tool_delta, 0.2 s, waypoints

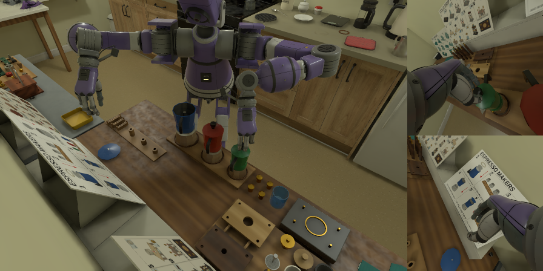R -373 527 686, 0 100 0, -11 0 -99, 34, tips 15 23 124, 23 72 126, 6 72 125, -10 40 66. L 138 643 620, 5 100 -1, 1 1 100, 24, tips 15 -27 124, 24 -66 126, 7 -66 126, -10 -40 66. Base. Camera 832, 0 70 72, 100 0 0

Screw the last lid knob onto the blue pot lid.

R500500500500500500501t499499500i500500500m500500500r500500499 L500500500500500501495t500501500i500506500m500506500r500500500 B500500500
